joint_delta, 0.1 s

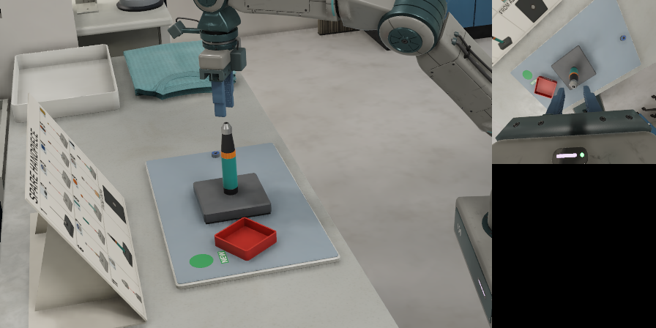R joints -19 38 -49 64 28 89 172, 635 -67 227, 0 1 -100, -27 -96 -1, 36. Torso joints 406. Base. Camera 529 1363 852, 4 -88 -47, -100 -2 -5

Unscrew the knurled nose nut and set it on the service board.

R488499501537500468495500
